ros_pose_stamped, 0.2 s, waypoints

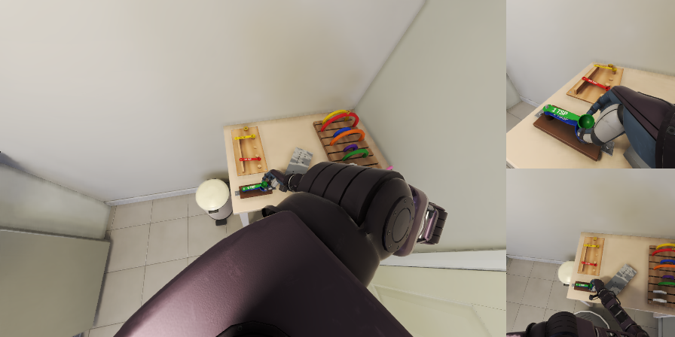R 281 -264 42, 25 55 -79, 90 -44 -2, 13, tips 13 20 105, 13 56 106, 5 37 55, -8 33 50, -17 33 47. Base. Head -40 62. Camera 98 -45 703, 36 -31 -88, -65 -76 0
pose: {position: {x: 0.2805, y: -0.2638, z: 0.0422}, orientation: {x: -0.806, y: -0.498, z: -0.267, w: 0.177}}
gripper: {position: 0.0133}
thumb: {thumb_x: 0.0132, thumb_y: 0.0204, thumb_z: 0.1046}
index: {index_x: 0.0131, index_y: 0.0560, index_z: 0.1056}
middle: {middle_x: 0.0053, middle_y: 0.0367, middle_z: 0.0551}
ring: {ring_x: -0.0078, ring_y: 0.0334, ring_z: 0.0497}
little: {little_x: -0.0171, little_y: 0.0327, little_z: 0.0471}
base: {forward: 0.0000, left: 0.0000, turn_left: 0.000}
head: {pan: -0.704, tilt: 1.077}

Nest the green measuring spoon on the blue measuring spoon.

pose: {position: {x: 0.2803, y: -0.2641, z: 0.0350}, orientation: {x: -0.806, y: -0.498, z: -0.267, w: 0.177}}
gripper: {position: 0.0000}
thumb: {thumb_x: 0.0137, thumb_y: 0.0273, thumb_z: 0.1034}
index: {index_x: 0.0139, index_y: 0.0490, index_z: 0.1041}
middle: {middle_x: 0.0053, middle_y: 0.0367, middle_z: 0.0550}
ring: {ring_x: -0.0079, ring_y: 0.0335, ring_z: 0.0492}
little: {little_x: -0.0169, little_y: 0.0327, little_z: 0.0467}
base: {forward: -0.0001, left: 0.0000, turn_left: 0.000}
